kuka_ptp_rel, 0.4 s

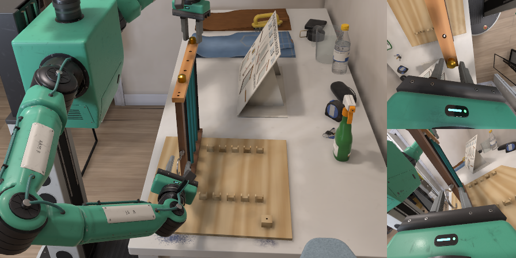R joints 62 81 -99 120 1 52 74, 377 -222 941, -1 100 -1, 92 1 -38, 36. L joints 113 48 -82 131 118 -98 -28, 374 172 1138, 0 0 -100, -92 40 0, 38. Torso joints 613. Base. Camera 580 -1228 1757, -13 81 -57, 99 12 -5

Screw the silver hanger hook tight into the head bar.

R: PTP_REL {A1 0.41, A2 4.34, A3 0.35, A4 -4.48, A5 -0.92, A6 8.74, A7 1.23}
L: PTP_REL {A1 3.41, A2 3.95, A3 1.66, A4 -4.46, A5 3.68, A6 -5.44, A7 -6.18}
